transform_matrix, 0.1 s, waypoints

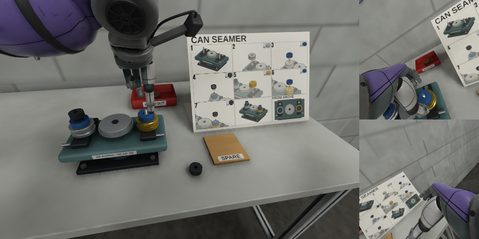R 495 -299 228, 33 76 -56, 91 -42 -4, 96, tips 15 -12 123, 21 106 124, 4 106 125, -13 107 122. L 503 193 160, 4 -1 -100, -79 -61 -3, 60, tips 15 -9 124, 24 -84 126, 6 -84 125, -10 -41 61. Base. Camera 204 25 343, 78 23 -59, 28 -96 0
right matrix: 0.264 0.908 0.326 0.495 0.491 -0.418 0.765 -0.299 0.830 -0.042 -0.556 0.228; gripper: 0.096; thumb: 0.015 -0.012 0.123; index: 0.021 0.106 0.124; middle: 0.004 0.106 0.125; ring: -0.013 0.107 0.122
left matrix: 0.608 -0.793 0.043 0.503 -0.793 -0.609 -0.008 0.193 0.032 -0.029 -0.999 0.160; gripper: 0.060; thumb: 0.015 -0.009 0.124; index: 0.024 -0.084 0.126; middle: 0.006 -0.084 0.125; ring: -0.010 -0.041 0.061
base: 0.000 0.000 0.000

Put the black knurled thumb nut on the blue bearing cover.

right matrix: 0.265 0.908 0.326 0.495 0.490 -0.418 0.765 -0.299 0.830 -0.042 -0.556 0.228
left matrix: 0.764 -0.636 0.109 0.485 -0.638 -0.770 -0.016 0.146 0.094 -0.057 -0.994 0.166; gripper: 0.061; index: 0.024 -0.085 0.126; ring: -0.010 -0.040 0.066
base: 0.000 0.001 -0.001
